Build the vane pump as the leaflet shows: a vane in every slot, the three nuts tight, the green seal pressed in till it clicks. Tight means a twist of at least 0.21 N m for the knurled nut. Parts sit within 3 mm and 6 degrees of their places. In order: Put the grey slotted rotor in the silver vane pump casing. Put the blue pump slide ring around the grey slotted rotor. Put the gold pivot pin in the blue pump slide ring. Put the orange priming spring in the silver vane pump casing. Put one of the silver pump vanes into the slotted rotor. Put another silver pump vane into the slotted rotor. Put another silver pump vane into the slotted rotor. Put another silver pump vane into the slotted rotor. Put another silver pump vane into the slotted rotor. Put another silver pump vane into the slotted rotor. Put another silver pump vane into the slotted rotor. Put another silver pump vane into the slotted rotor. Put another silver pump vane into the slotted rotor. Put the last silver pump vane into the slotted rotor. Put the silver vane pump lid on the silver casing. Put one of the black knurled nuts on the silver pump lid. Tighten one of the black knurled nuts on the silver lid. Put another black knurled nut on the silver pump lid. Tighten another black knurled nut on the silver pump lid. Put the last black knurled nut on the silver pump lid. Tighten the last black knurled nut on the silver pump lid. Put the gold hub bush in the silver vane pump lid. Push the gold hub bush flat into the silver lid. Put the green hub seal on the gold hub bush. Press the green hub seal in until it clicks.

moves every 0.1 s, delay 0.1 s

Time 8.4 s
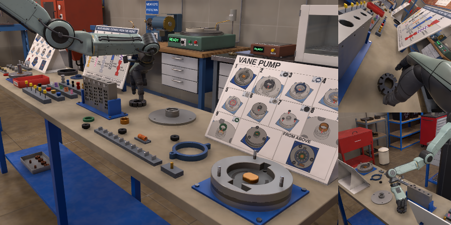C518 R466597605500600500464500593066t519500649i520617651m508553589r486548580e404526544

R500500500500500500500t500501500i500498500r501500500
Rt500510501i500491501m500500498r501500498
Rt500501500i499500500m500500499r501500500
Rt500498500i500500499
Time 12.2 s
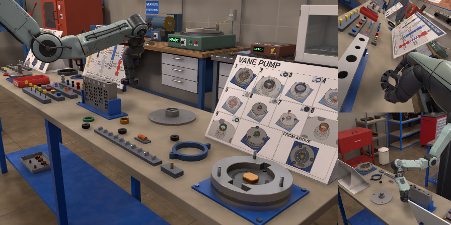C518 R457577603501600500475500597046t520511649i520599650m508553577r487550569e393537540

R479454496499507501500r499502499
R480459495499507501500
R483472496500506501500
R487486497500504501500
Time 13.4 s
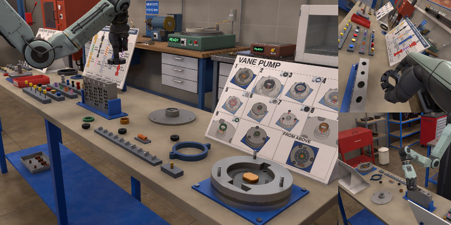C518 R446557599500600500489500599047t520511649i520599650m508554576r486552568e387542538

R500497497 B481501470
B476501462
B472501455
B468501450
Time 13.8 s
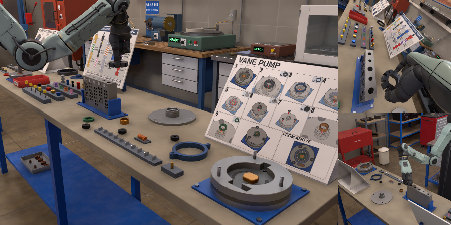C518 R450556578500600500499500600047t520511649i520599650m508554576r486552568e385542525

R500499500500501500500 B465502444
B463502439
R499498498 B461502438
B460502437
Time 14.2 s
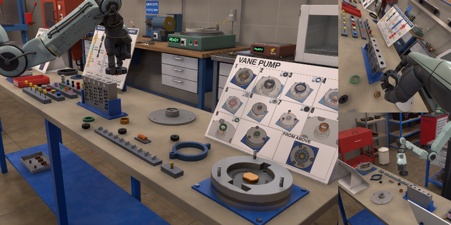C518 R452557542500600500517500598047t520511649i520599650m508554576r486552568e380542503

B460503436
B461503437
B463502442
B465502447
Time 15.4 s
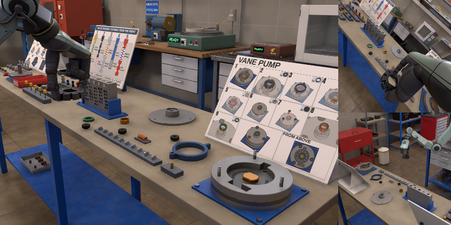C518 R433556464500600500554500584047t520511649i520599650m508554576r486552568e349542453

B500501487
B500501480
R499498498 B500501474
B500501468
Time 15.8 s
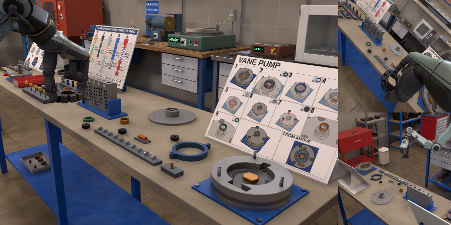C518 R433557457500600500558500581047t520511649i520599650m508554576r486552568e348542451

R500498499 B500501462
B500501457
B501501452
R499499499 B501501448
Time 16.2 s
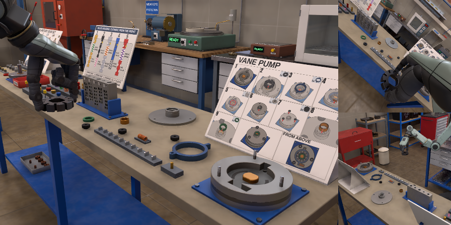C518 R432556437500600500568500574047t520511649i520599650m508554576r486552568e347542442

B500501444
B500501440
R499498500 B500501438
B500501435
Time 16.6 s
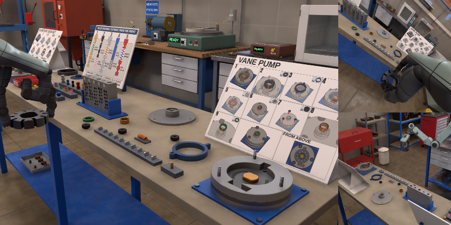C518 R425557409500600500580500561047t520511649i520599650m508554576r486552568e342542430

B501501434
B501501433
B501501433
B501501434
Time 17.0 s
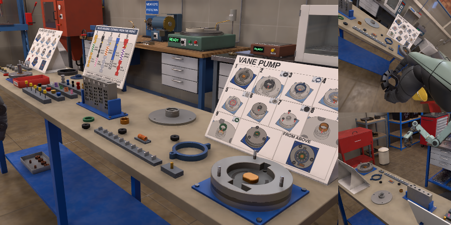C518 R411557379500600500590500543047t520511649i520599650m508554576r486552568e334542416

B501501434
B500501436
B500501440
B501501444
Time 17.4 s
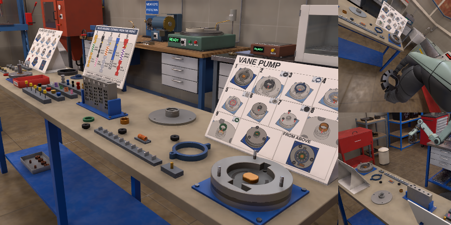C518 R391557353500600500597500524047t520511649i520599650m508554576r486552568e324542405

B501501447
B501501450
B501501456
R500498501 B501501461
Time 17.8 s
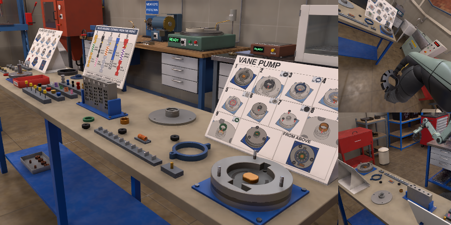C518 R372557336500600500600500508047t520511649i520599650m508554576r486552568e313542397

B501501466
B501501473
Rt502521498 B501501479
R501499501 B500501486
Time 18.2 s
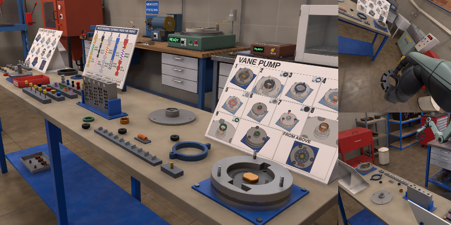C518 R360556327500600500600500498047t520511649i520599650m508554576r486552568e306542393

B500501492
R501498501 B502501500
B508501507
B516501512
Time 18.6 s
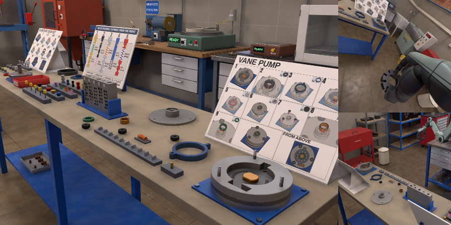C518 R359556326500600500600500497046t520511649i520599650m508554576r486552568e305542393

R502500499 B523501513
B530501515
B537501520
R501499501500499500500 B543501525
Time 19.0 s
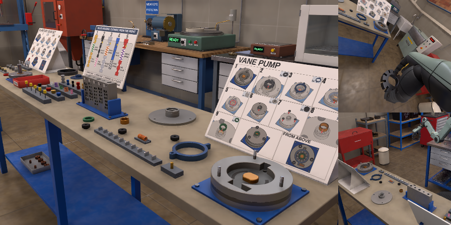C518 R377556325500600500600500505046t520511649i520599650m508554576r486552568e317542389

B548501530
B552501535
B556501539
B559502542
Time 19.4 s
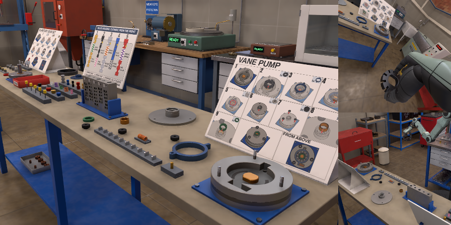C518 R410557325500600500598500517046t520511649i520599650m508554576r486552568e341542381

B560502545
B561502545
B561502545
B559501545
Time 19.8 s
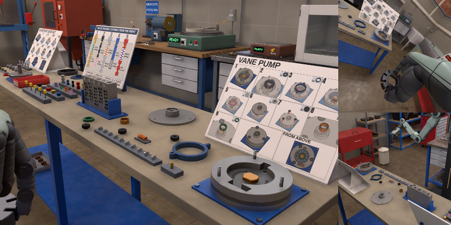C518 R451557330500600500595500532046t520511649i520600650m508554576r486552568e374542375

B556501544
B554501544
B550501541
B544501537
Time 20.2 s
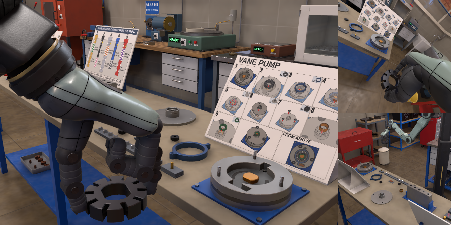C518 R486557339500600500590500545046t520511649i520600650m508554576r486552568e405542373

B538501532
B532500526
B525500521
B518500517
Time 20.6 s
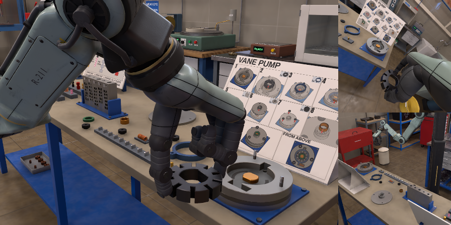C518 R509557348500600500585500552046t520511649i520600650m508554576r486552568e426542375

R498498499 B510500510
Rt500520499
hold
hold
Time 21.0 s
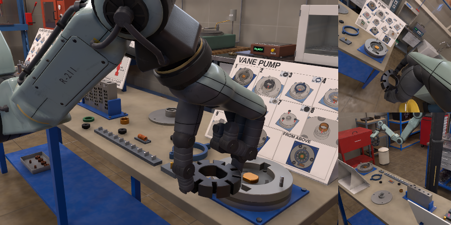C518 R514557351500600500584500554047t520511649i520600650m508554576r486552568e433542376

hold
hold
hold
hold
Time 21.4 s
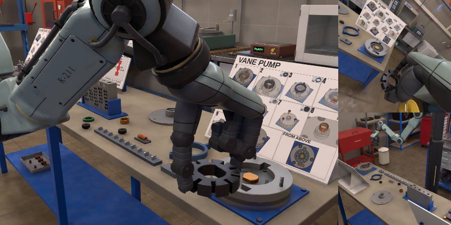C518 R514557351500600500584500554047t520511649i520599650m508554576r486552568e432542376

hold
R504501510
R510505522500499500500
R515509533500498500500
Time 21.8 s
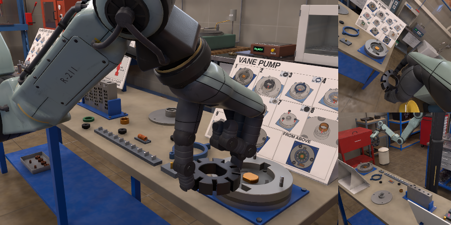C518 R515557354500600500584500555047t520511649i520599650m508554576r486552568e433542377

R518511540500498500500
R519513544500498500500
R520514544500498499500
R520514544500498499500
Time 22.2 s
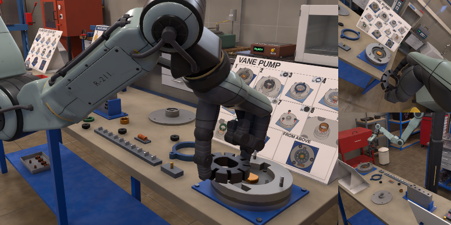C518 R523563372499600500582501557047t520511649i520599650m508554576r486552568e434544385

R520514544500498500500
R520515545500497499500
R520516544
R519517543501498499500
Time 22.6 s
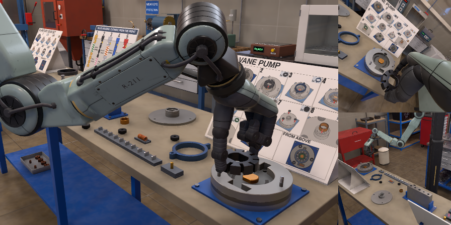C518 R533571391500600499580501560047t520511649i520599650m508554576r486552568e436545394

R519517543501498500500
R519518543500498499500
R519520542500498499500
R518522538500498499500
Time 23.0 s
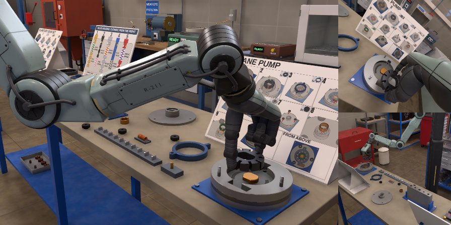C518 R541580411499600499578501563047t520511649i520599650m508554576r486552568e439545402

R516523533
R510521522501499499500
R505515511
R502507503
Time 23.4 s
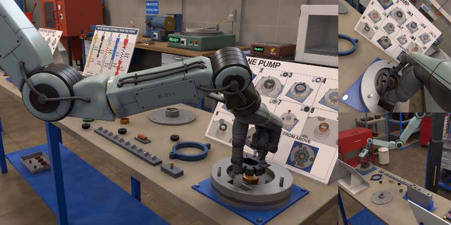C518 R547590423499600500576501565047t520511649i520599650m508554576r486552568e443543407

hold
R499498499500500499500
R500498500
R500499500
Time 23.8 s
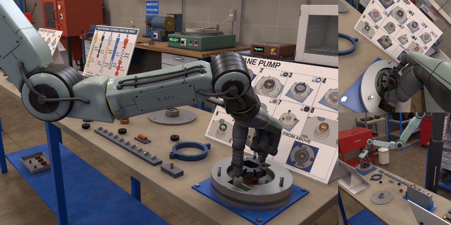C518 R548591424500600500576500565047t520511649i520599650m508554576r486552568e443543407

R501501500t502521498
R502503500
R502503500
R501503500
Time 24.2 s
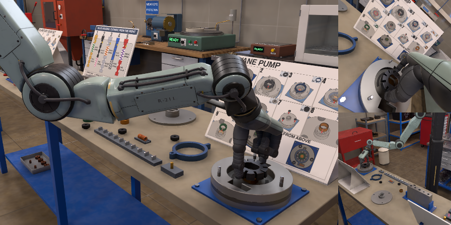C518 R548593424500600500576500565046t520511649i520599650m508554576r486552568e443543407

R500504500
R500504500
R500504500
R500503500
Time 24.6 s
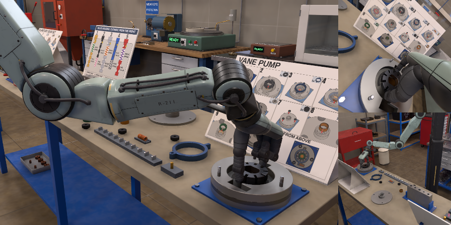C518 R549595424500600500576500565046t520511649i520599650m508554576r486552568e443543407

R499504500
R499504500
hold
R500499500
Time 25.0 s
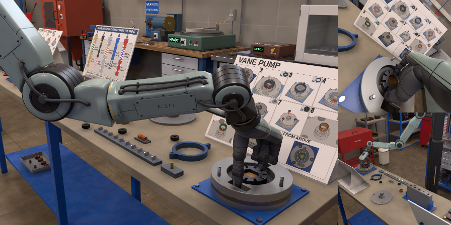C518 R548597424500600500576500565046t520511649i520599650m508554576r486552568e443543407

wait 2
R500500500t500510500i500490500
Rt499500500i500499500
Rt500499500i500501500
hold
Rt501500500i500501500
Rt500499500
Rt500495500i500505500m500500501r500500501
Rt499491500i500509500m500499506r500498505
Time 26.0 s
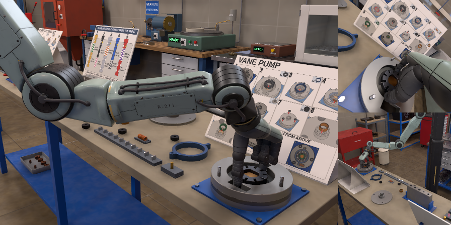C518 R548597424500600500576500565051t520508649i519602650m508554576r486552568e443543407

Ri500510500m500500507r500499506
Rm500500507r500499506
Ri500504499m500500507r500499506
Ri500501500m500499506r501498506
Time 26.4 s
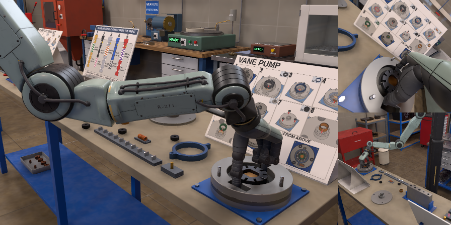C518 R548597424500600500576500565064t519500649i520612650m508553584r486551574e443543407

Rt500504500i500496500m500499503r501498503
Rt500509501i500491501m500500497r500500498
R500496500i500491501m500500496
R500490500t501504500i500496500m500500496r500500496
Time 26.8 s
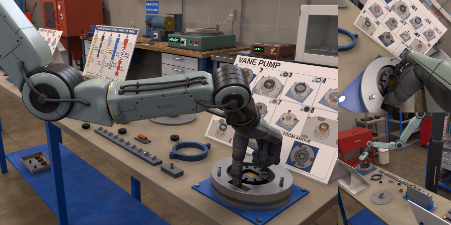C518 R548597424500600500576500565055t519505650i520607651m508552586r487549577e443543407

R500487500t501494499i500507499m500500504r500499504
R499487500t500492499
R500491500
R500496500
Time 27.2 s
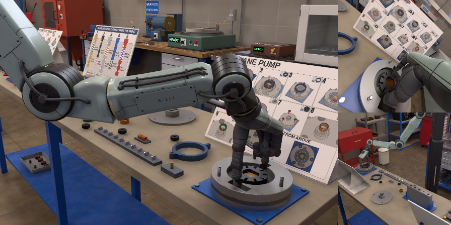C518 R548592424500600500576500565061t520501649i520611650m508552589r486548579e443543407

Ri500501500
hold
hold
R497491504500497500500t500497500i500503500
R494482510500494500500t500493500i500507500
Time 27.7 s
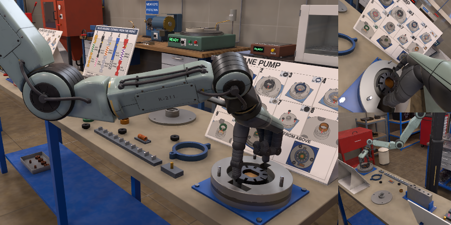C518 R548591424500600500576500565064t519499649i520613650m508553589r486548580e443543407

R488481519500490500500t500491499i500506500
R482486527500486500500t500491499i500509499
R480491531500483501500
R480495532500482501500
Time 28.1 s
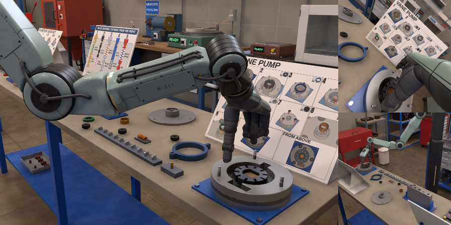C518 R542583433501600500563500577079t519489648i520622649m508553589r486548580e442543409

R480499532500482501500
R480502532500482501500
R480504532501482501500
R479505532501483501500
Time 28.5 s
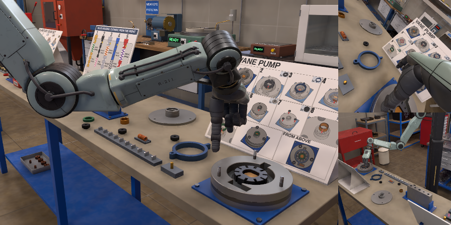C518 R533583448501600499539500592082t519487648i520625648m508553589r486548580e442544414

R479507532500483500500
R480508532500482500500
R480510532501482501500
R480512531501483501500
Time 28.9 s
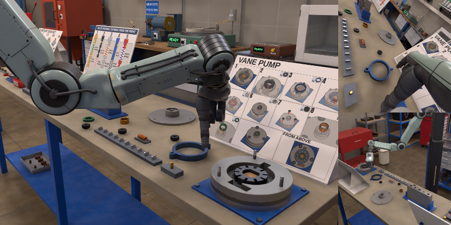C518 R524586462501600499513500599082t519487648i520625648m508553589r486548580e441544419

R481515530500484501500
R483518527500485500500
R488518519500490500500
R493516510500494500500
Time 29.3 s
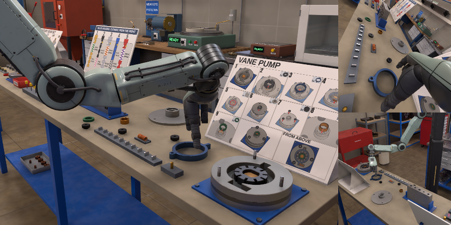C518 R516594475500600499489501599082t519487648i520625648m508553589r486548580e441543425

R497509504
R499502501501500500500
hold
hold
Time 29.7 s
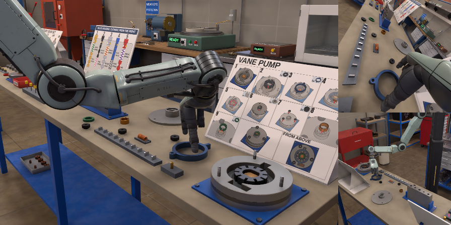C518 R515597476500600500486500599082t519487648i520625648m508553589r486548580e441543426

hold
hold
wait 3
R502508499
R503515499
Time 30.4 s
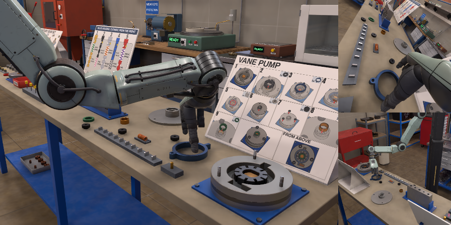C518 R515597476500600500486500599082t519487648i520625648m508553589r486548580e441543426

R502516499
R501513500500501500500
R499508500
hold
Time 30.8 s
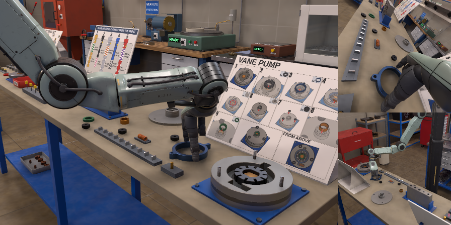C518 R516604476500600500487500599082t519487648i520625648m508553589r486548580e442543426

hold
hold
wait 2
Rt500505501i500493502
Rt500509501i500489502
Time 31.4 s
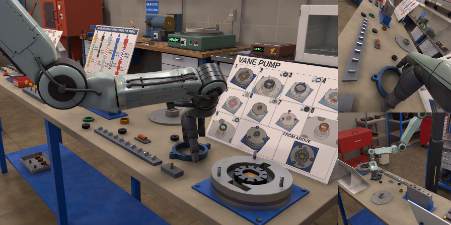C518 R516604476500600500487500599082t519487648i520625648m508553589r486548580e442543426

hold
Rt500505500i500499500
Rt500503501i500496501
Rt500511502i500488502m500500497r500500497
Rt501518503i501480503m500500496r500500496
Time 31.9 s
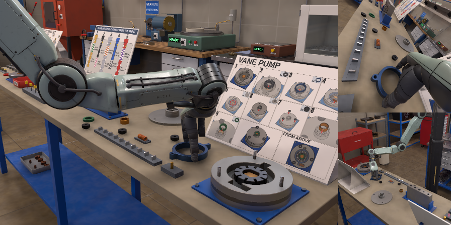C518 R516604476500600500487500599072t519494648i520618650m508553589r486548580e442543426

Rt501521502i501478502
R501499499m500500496r500500496
R500491497500502500500m500500496
R500482495500506500500t500521502m500500496r500500497
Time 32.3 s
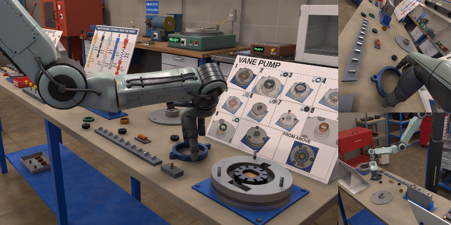C518 R516604476500600500487500599069t520496649i520616650m508553585r486548576e442543426

R500478491501511500500m500500496r500501497
R499479487501516500500
R500483485500518500500t500521502m500500496r500501497
R501487485500518500500
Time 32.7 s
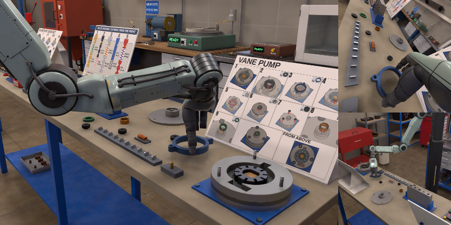C518 R516596472500600500504500600069t519495649i520616650m508553580r486549572e436547423

R501489485500518500500m500501497r500501497
R501489486500518500500
R502490486500518500500
R502492486500518500500r500502499
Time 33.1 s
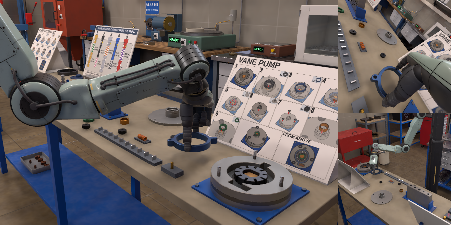C518 R516591465500600500532500595070t519495649i520616650m508554576r486550568e428551420

R502492486499519500500
R503492486499519500500
R503493487500518500500
R503493487500518500500
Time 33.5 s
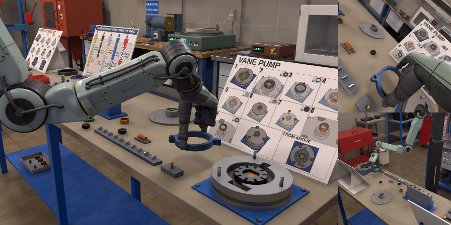C518 R517588459500600500558500582070t519495649i520616650m508554576r486552567e422553418

R503494487499518500500
R504494487499518499500
R504494488500518499500
R504494488500518500500
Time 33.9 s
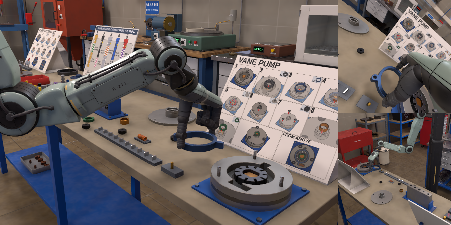C518 R519586453500600500578500562070t519495649i520616650m508554576r486552567e418555417

R505494488500518500500
R506495488499518500500
R506495489499518500500
R506495489500519499500
